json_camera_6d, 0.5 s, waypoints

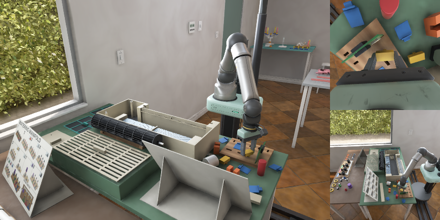R 394 198 1144, 3 93 37, -91 18 -37, 48. Base. Camera 688, -2 -92 -40
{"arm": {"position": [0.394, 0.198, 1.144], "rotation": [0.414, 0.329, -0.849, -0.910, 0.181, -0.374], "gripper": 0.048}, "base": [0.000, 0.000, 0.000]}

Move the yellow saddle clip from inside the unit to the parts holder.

{"arm": {"position": [0.393, 0.207, 1.148], "rotation": [0.413, 0.323, -0.851, -0.910, 0.180, -0.373], "gripper": 0.038}, "base": [0.000, 0.000, 0.000]}
